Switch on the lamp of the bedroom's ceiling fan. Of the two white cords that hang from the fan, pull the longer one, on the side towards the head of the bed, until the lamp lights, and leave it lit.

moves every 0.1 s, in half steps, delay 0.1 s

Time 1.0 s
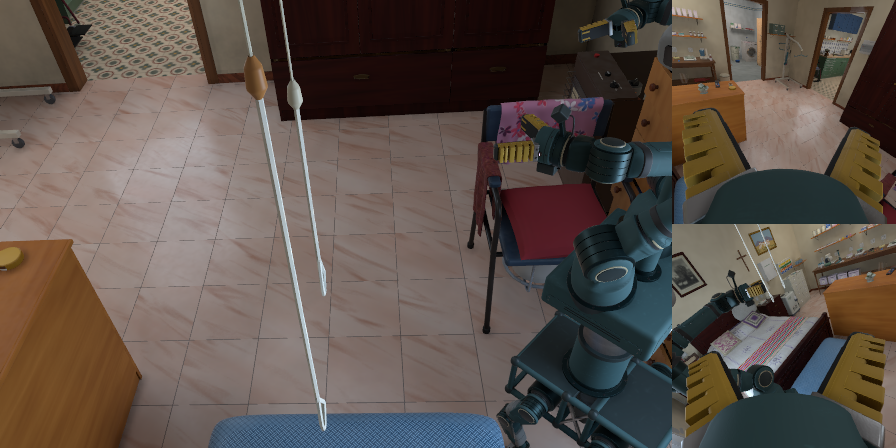C543 R649681595425507434438525574087e750691574 L572682500421507560561504579087e693696480

hold
L494502490500498500500
L484506472500494500496
L470512450501490497500
L458518432501484497497
L450520420501482497500
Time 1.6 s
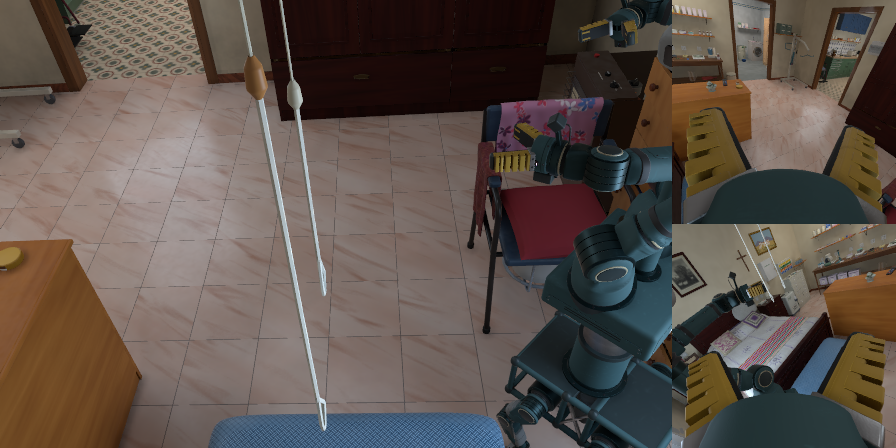C543 R649681595425507434438525574087e750691574 L567683493417508556556503583081e690694479

L445522412501480497497
L444522410500478496500
L442522406500478496497
L443522408501478497500
L442522406501478497496
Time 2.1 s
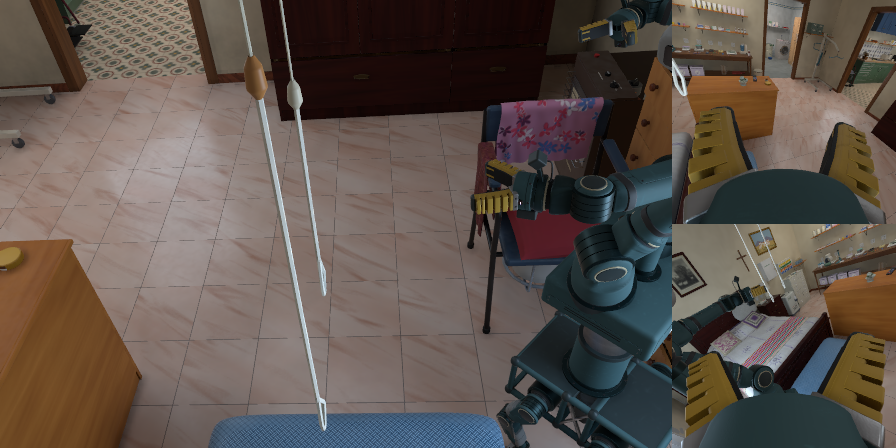C543 R649681595425507434438525574087e750691574 L552689469409510540540501592076e679688474

L443522408501478497500
L443522408499478498496
L444520410499478498500e438482481
L443520408501478497497e433482484
L442522409501478497500e429488479
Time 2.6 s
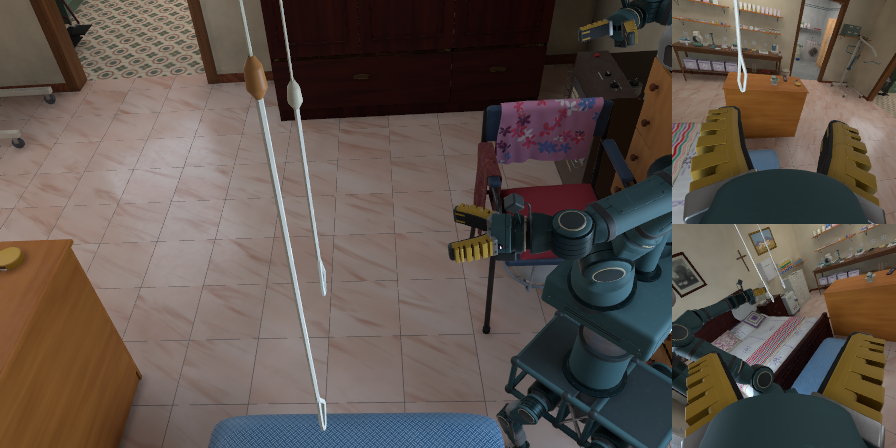C543 R649681595425507434438525574087e750691574 L537695444403513522522500598068e664683467

L439522408501478497496e427492478
L439520408501478497500e423492480
L439520408501478497496
L440520410501478497500
L440520410501478497496
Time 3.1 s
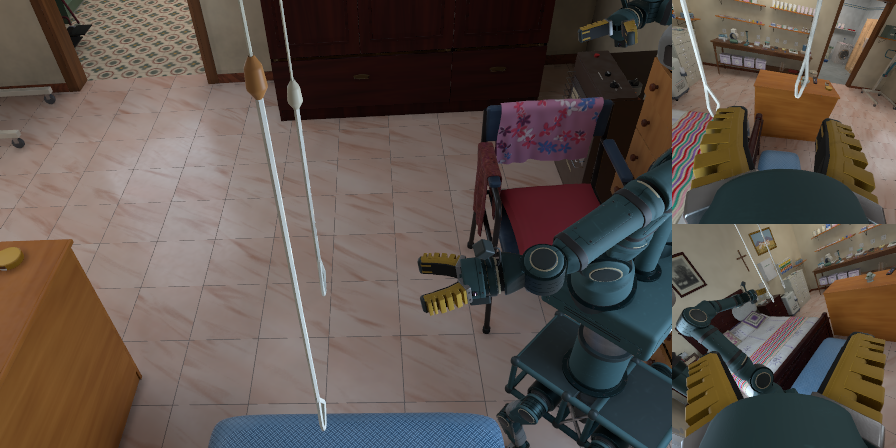C543 R649681595425507434438525574087e750691574 L521701419401516503503500600062e643680461

L437520409501476497500
L436520412501476497495
L433518414501478497500
L430516414499478498497
L434514423499478498500
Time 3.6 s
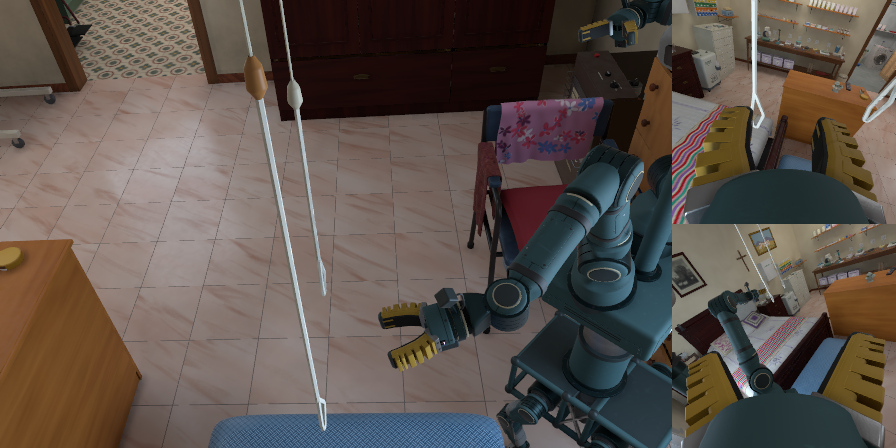C543 R649681595425507434438525574087e750691574 L504706396403520484484499599055e610683465

L436514431499480498500
L447510445500484500500
L457508463500488500500
L473502481501492502500
L487500494501496502497
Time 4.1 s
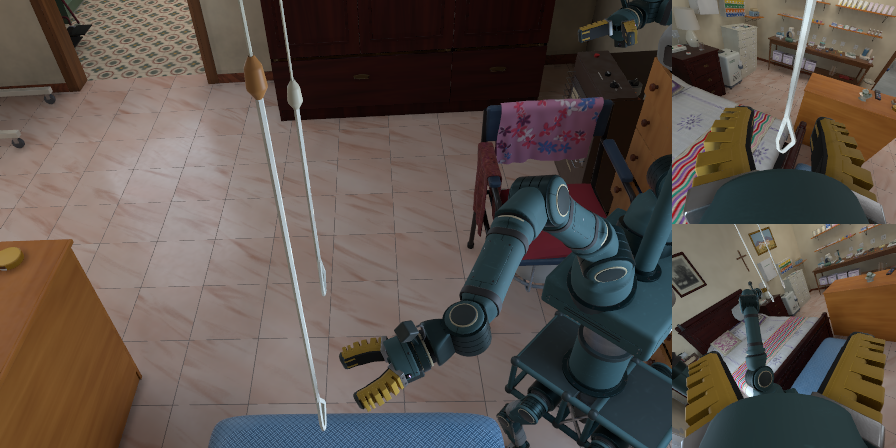C543 R649681595425507434438525574087e750691574 L489709381407522471470501595054e581697467

hold
hold
hold
hold
L473498497500500500489
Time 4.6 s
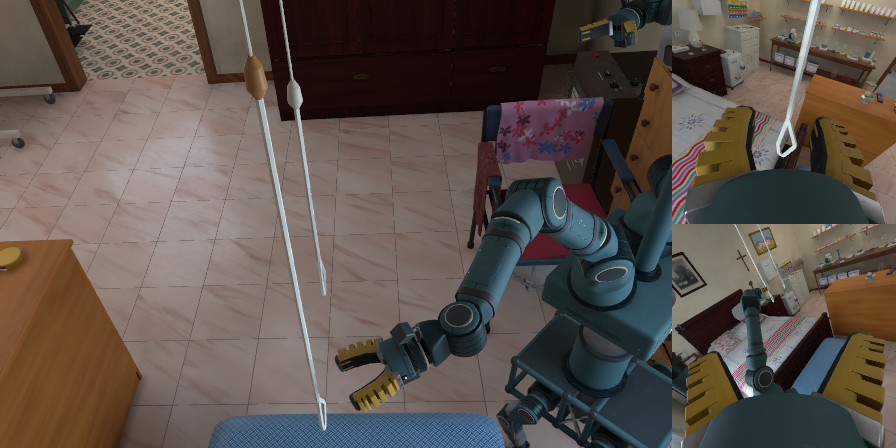C543 R649681595425507434438525574087e750691574 L489709381407521470469500595053e580699467

L449496496500500500477
L439498492
L444498489500500500486
L460498491
L475500494
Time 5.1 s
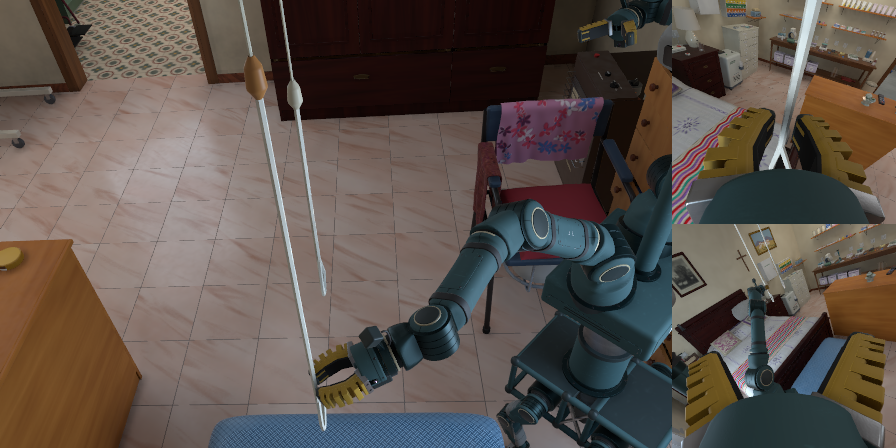C543 R649681595425507434438525574087e750691574 L476709379407522470469500595020e572708462

hold
L497500499
hold
L502498499500500500480
L500500500
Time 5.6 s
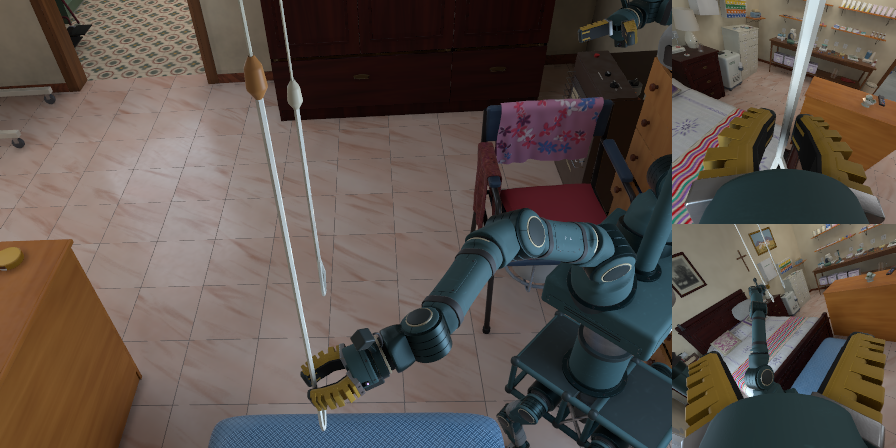C543 R649681595425507434438525574087e750691574 L474709378407521470469500595020e570712459

hold
hold
hold
hold
L500502500
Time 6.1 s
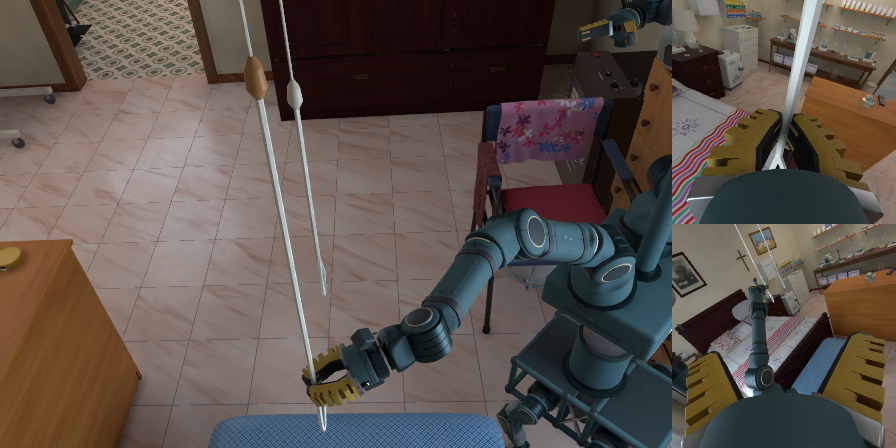C543 R649681595425507434438525574087e750691574 L474709378407521470469500595005e570712459

L500510500
L500520500
L500524500
L498522501500500500500
L497516499
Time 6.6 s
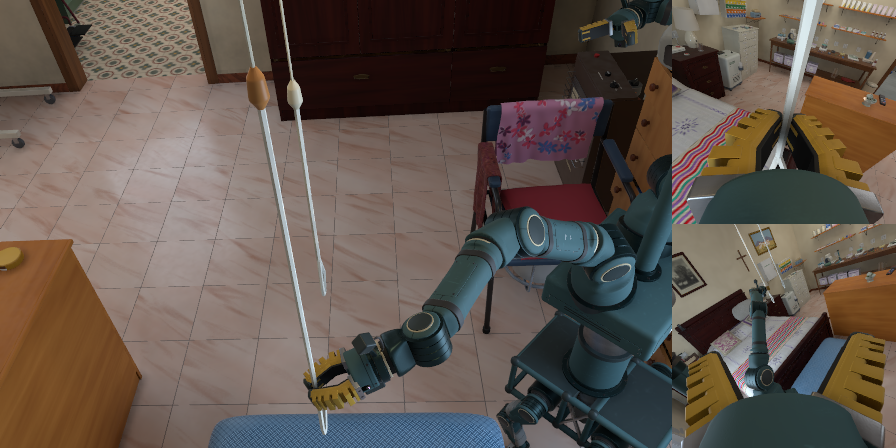C543 R649681595425507434438525574087e750691574 L474712378407521470469500595005e570712460

hold
hold
hold
L497488499
L497476499500500500534
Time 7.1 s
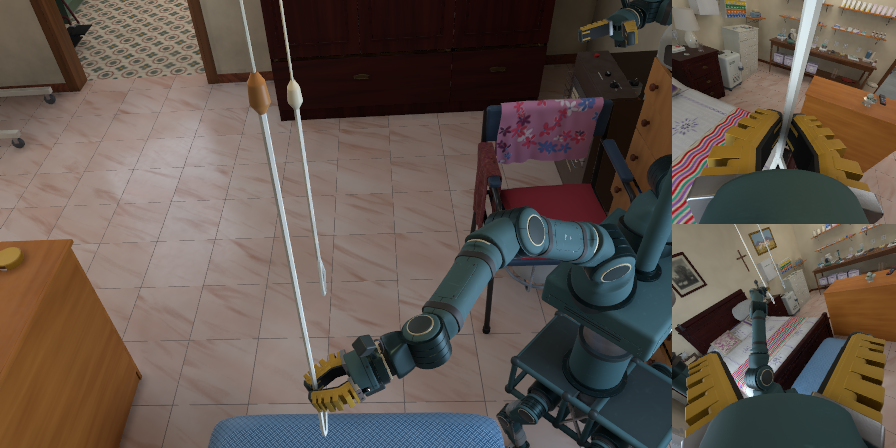C543 R649681595425507434438525574087e750691574 L474712378407521470469500595005e570712460

L500482500
L500494500
hold
hold
hold
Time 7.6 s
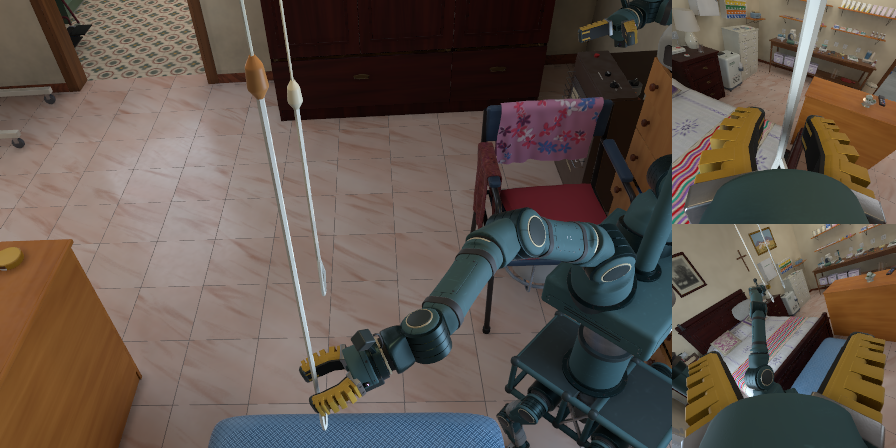C543 R649681595425507434438525574087e750691574 L474709378407521470469500595041e570712459

L505498501500500500540
L524498509500500500540
L549498520500500500528
L575496537e561418552
L589496548
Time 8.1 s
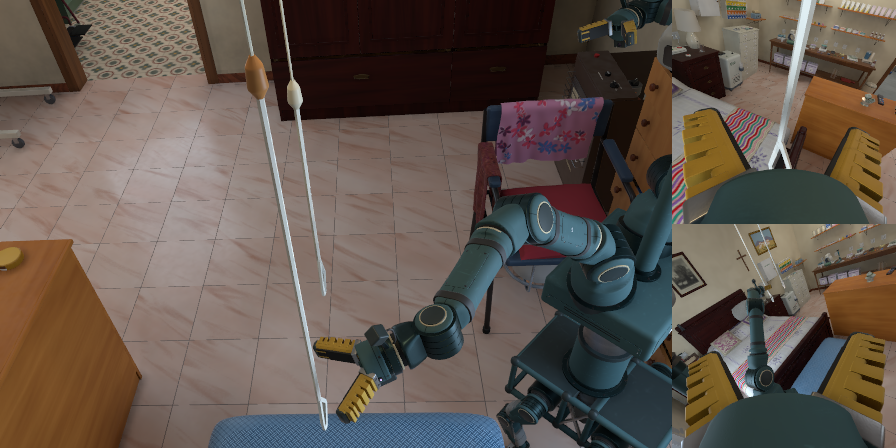C543 R649681595425507434438525574087e750691574 L481709381407520470469500595087e574705464

L588498550
L580500545
L566504540
L551504535
L529502522
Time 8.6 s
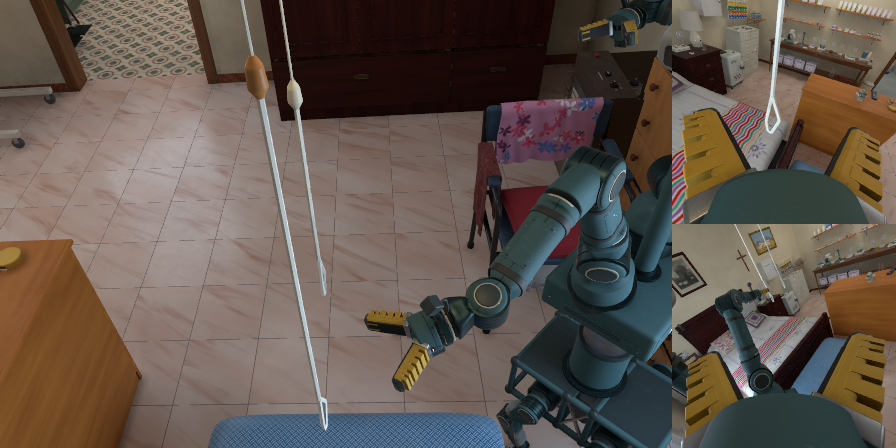C543 R649681595425507434438525574087e750691574 L502709394407520470469500595087e604684467

L510500508
hold
hold
hold
hold
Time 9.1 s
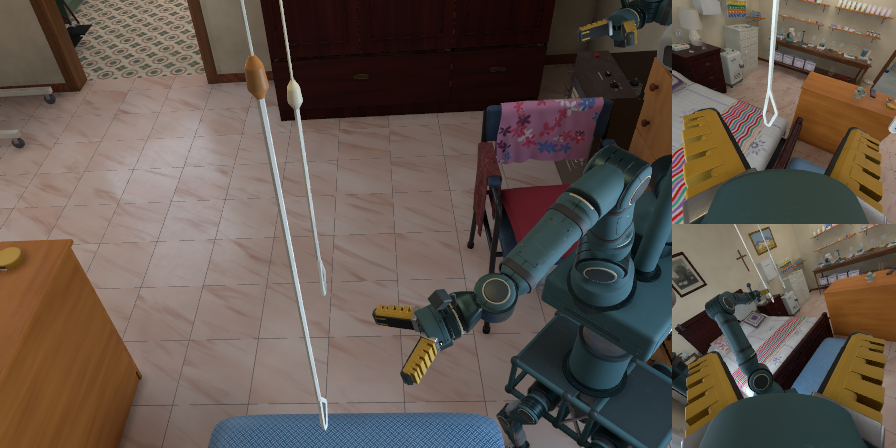C543 R649681595425507434438525574087e750691574 L504709396407521470469500595087e613682464

L500500500
hold
hold
hold
hold
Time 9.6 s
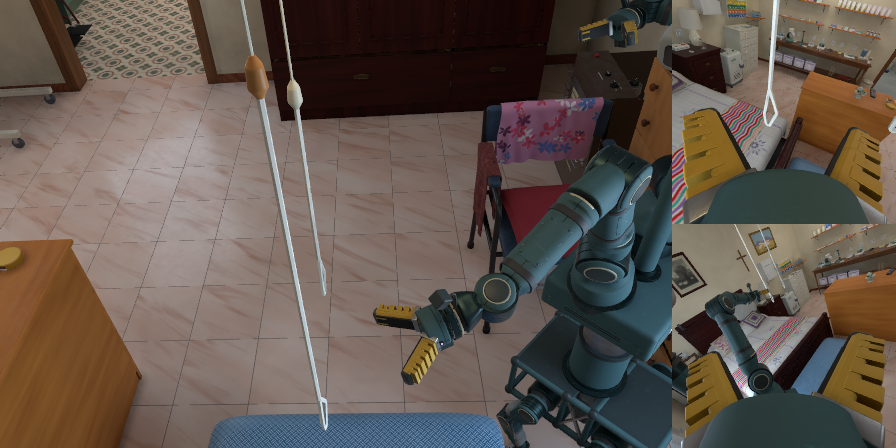C543 R649681595425507434438525574087e750691574 L504709396407521470469500595087e613682464

hold
hold
hold
hold
hold
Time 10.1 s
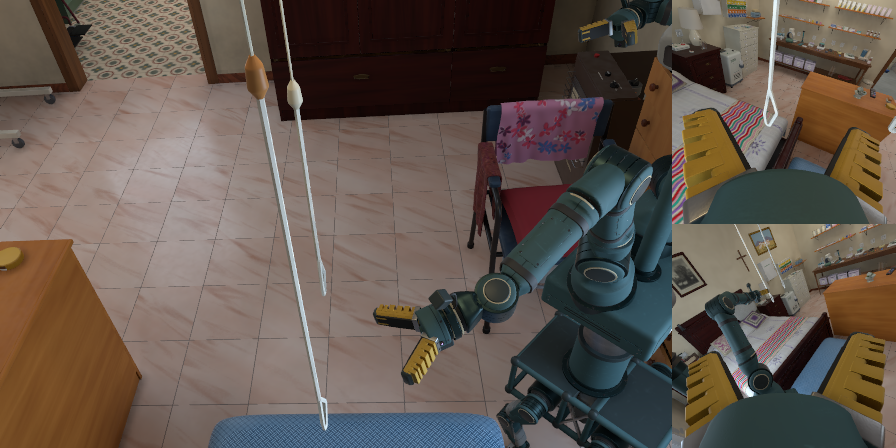C543 R649681595425507434438525574087e750691574 L504709396407521470469500595087e613682464

hold
hold
hold
hold
hold
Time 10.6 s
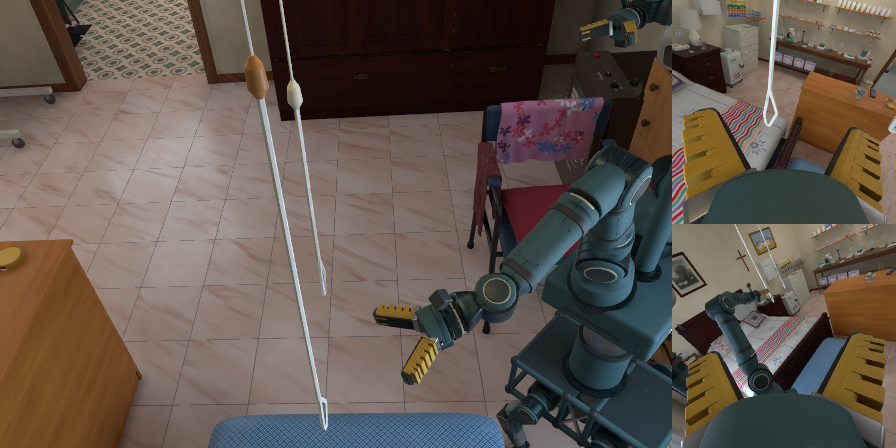C543 R649681595425507434438525574087e750691574 L504709396407521470469500595087e613682464

done
